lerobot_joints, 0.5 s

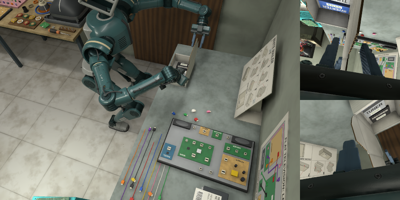R joints 87 62 -76 98 112 -67 -24, 515 -211 919, 25 60 -76, -86 50 11, 0. L joints 83 35 -75 70 125 -75 -66, 553 80 898, -9 -76 -64, 99 -12 0, 40. Torso joints 245. Base. Camera 606 -1031 1876, -20 55 -81, 97 24 -7
{"right_j1.pos": 87.2, "right_j2.pos": 61.8, "right_j3.pos": -76.2, "right_j4.pos": 98.1, "right_j5.pos": 112.0, "right_j6.pos": -66.8, "right_j7.pos": -23.9, "right_grip.pos": 0, "left_j1.pos": 82.6, "left_j2.pos": 34.6, "left_j3.pos": -74.6, "left_j4.pos": 70.1, "left_j5.pos": 125.5, "left_j6.pos": -75.3, "left_j7.pos": -65.8, "left_grip.pos": 36, "t1.pos": 244.6, "forward.pos": 0.0, "left.pos": 0.0, "turn_left.pos": 0.0}

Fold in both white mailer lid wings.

{"right_j1.pos": 79.7, "right_j2.pos": 51.3, "right_j3.pos": -72.6, "right_j4.pos": 82.6, "right_j5.pos": 121.2, "right_j6.pos": -68.7, "right_j7.pos": -54.3, "right_grip.pos": 0, "left_j1.pos": 81.6, "left_j2.pos": 32.8, "left_j3.pos": -76.9, "left_j4.pos": 71.5, "left_j5.pos": 124.8, "left_j6.pos": -70.9, "left_j7.pos": -64.9, "left_grip.pos": 27, "t1.pos": 244.0, "forward.pos": 0.0, "left.pos": 0.0, "turn_left.pos": 0.0}
